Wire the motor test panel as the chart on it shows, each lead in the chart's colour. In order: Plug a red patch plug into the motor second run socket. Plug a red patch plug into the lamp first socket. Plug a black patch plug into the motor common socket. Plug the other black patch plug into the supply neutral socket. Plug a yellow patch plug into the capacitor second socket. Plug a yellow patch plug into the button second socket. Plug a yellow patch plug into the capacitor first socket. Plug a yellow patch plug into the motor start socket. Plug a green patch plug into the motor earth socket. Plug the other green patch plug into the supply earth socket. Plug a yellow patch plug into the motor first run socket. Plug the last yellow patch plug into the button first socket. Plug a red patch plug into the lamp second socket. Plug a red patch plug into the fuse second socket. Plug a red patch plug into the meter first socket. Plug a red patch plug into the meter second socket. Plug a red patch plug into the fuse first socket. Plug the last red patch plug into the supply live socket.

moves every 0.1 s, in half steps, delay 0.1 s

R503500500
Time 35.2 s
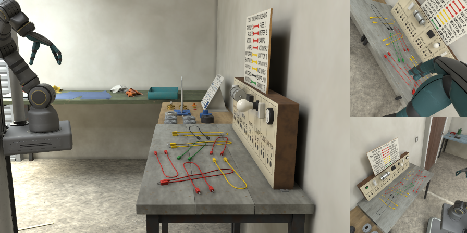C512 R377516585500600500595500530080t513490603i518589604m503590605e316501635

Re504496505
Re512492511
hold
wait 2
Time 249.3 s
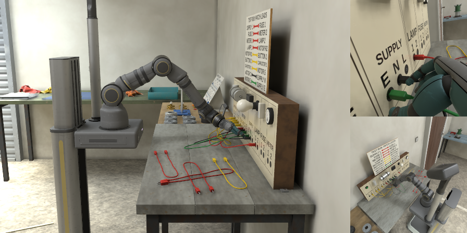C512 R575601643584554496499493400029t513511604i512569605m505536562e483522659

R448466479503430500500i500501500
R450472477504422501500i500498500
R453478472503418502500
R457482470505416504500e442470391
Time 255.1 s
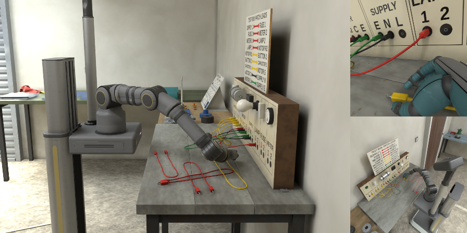C512 R552620608488553584599500515014t513520604i513557605m505536562e479554598

Rt500503499i500497499m499500500
Rt499496501i499506501m500500501
Rt499492502i499509502
hold
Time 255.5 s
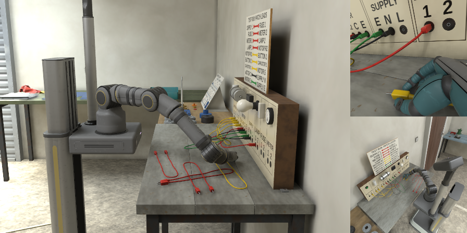C512 R552621608487553584599500515010t513523604i513556605m505537562e479554598

R500502500t500500501i500499501
Rt500505500i500496500e496504495
Rt499506500i500495500
Rt499505500i500494500
Rt499504500i500494500
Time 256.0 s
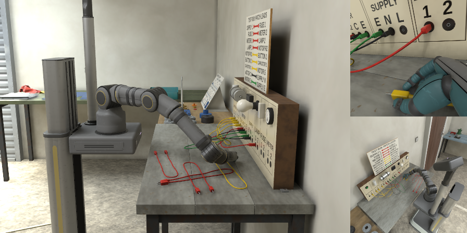C512 R553621608488553584599500515007t514526605i513555606m505537562e478554598

Rt499505500i500493500
Rt499505500i500493500
Rt499501499i500495499
Rt500513495i502485494m500500499
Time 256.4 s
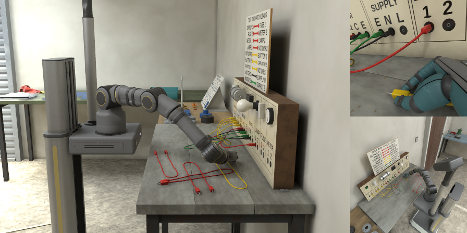C512 R553621608488553584599500515002t513529605i513551607m505537562e478554598

Rt502524489i505475487m500500497
Rt504532483i507470482
Rm500500497
Rt503532483i506470482m500500497
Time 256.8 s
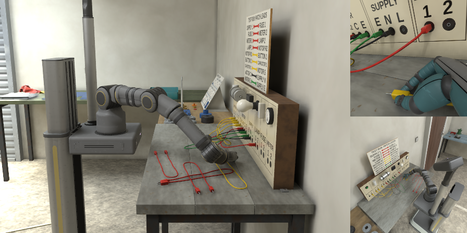C512 R552621608487553584599500515000t514530604i513548605m505537560e478554598

Rt503531484
Rm500500497
R500500500
hold
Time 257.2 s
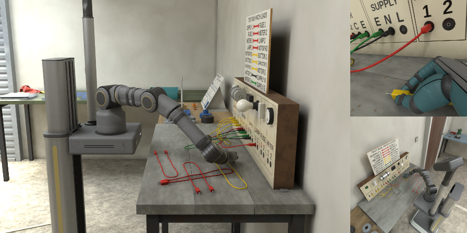C512 R552621608487553584599500515000t514530604i514548606m506537556e478554598

Rm499497498
hold
hold
hold
hold
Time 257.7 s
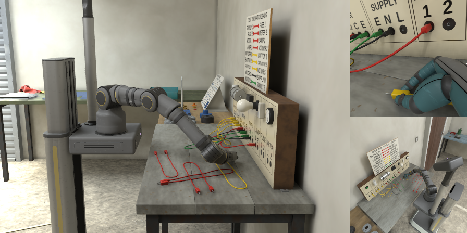C512 R552621608487553584599500515000t514530604i514548606m505534554e478554598

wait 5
R502490487
R505482474
R508476459
R508472456
R504460468
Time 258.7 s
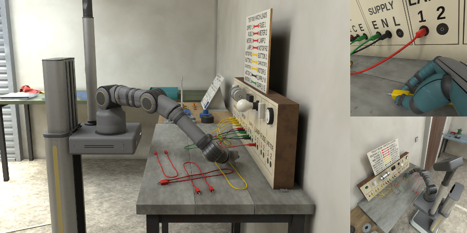C512 R553618604487553584599500515000t513530604i514548606m505534554e478557597

R497442488500502500500
R491422516500514500500
R488406539500526500500e466340505
R488402569501544498500
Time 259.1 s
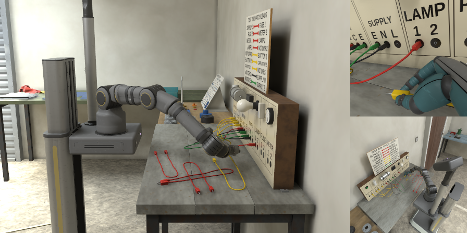C512 R553609603492553585600500510000t513530604i514548606m505534554e476545597

R490408597501558498500
R493424620500572500500
R495442634500578503500
R492462634499580504500
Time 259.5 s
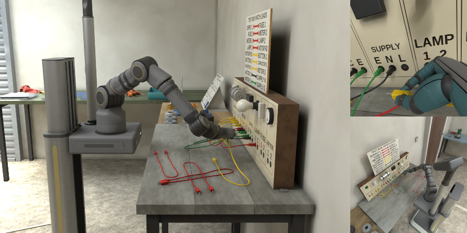C512 R555595618522552583597497477000t513530604i514548606m505534554e466519603

R491478628501576506500
R491490618500574507500e492430611
R495496614501574506500e507446630
R500496610501576506500
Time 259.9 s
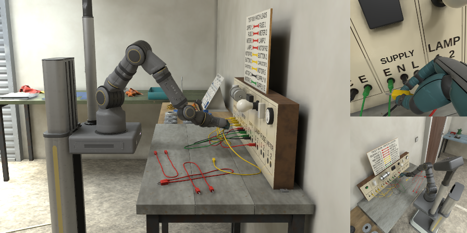C512 R555592637550552569582499442000t513530604i514548606m505534554e463507617

R504494611500580503500
R508494613499582502500
R510498623499584502500
R513502632499586502500
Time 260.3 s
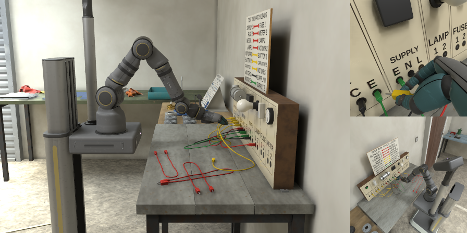C512 R557590653573552545553500415000t513530604i514548606m505534554e466505637

R518512643499588502500
R524522651500586503500
R535540646500576503500
R546554635502564504500
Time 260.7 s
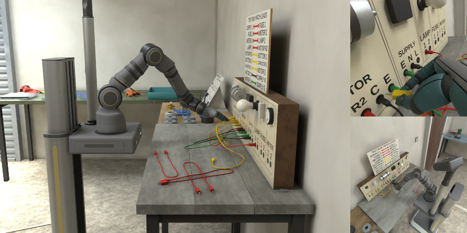C512 R562592674585551511513500401000t512530604i514548606m505534554e476517655

R553564602502544504500
R554562568
R546550535
R538536513
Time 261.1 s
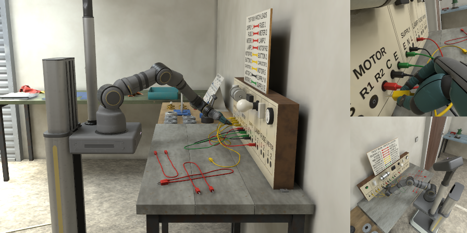C512 R570601687584553495494500400000t510530604i514548606m505534554e483539668

R525520504
hold
R507502498
hold
